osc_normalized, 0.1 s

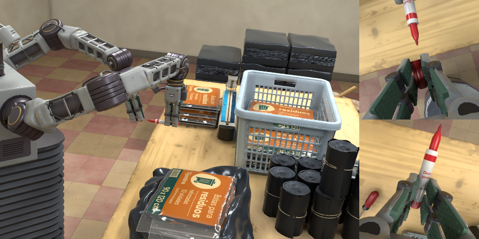R 566 -381 972, 0 0 -100, 75 66 0, 16. L 477 -270 966, 23 -24 -94, -70 -71 1, 17. Camera -542 -1803 1713, 58 72 -38, 80 -60 8

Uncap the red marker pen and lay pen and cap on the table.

[-0.003, -0.076, 0.001, 0.005, 0.001, -0.103, 1.00, 0.042, 0.005, -0.017, 0.007, 0.010, 0.012, 1.00]
